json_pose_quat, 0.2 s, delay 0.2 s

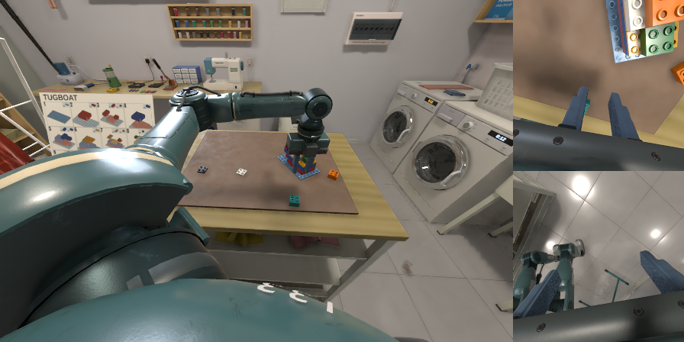R 302 -414 229, 0 0 -100, 0 -100 0, 110. L 491 256 98, -1 1 -100, 74 -67 -1, 30. Base. Head 45 41. Camera 89 59 458, 53 53 -66, 71 -71 0
{"right": {"position": [0.302, -0.414, 0.229], "rotation": [0.000, -1.000, 0.000, 0.000], "gripper": 0.110}, "left": {"position": [0.491, 0.256, 0.098], "rotation": [0.004, -0.915, -0.404, 0.002], "gripper": 0.030}, "base": [0.000, 0.000, 0.000], "head": [0.784, 0.719]}

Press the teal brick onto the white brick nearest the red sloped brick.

{"right": {"position": [0.301, -0.413, 0.229]}, "left": {"position": [0.431, 0.225, 0.065], "rotation": [0.003, -0.951, -0.309, 0.003]}}
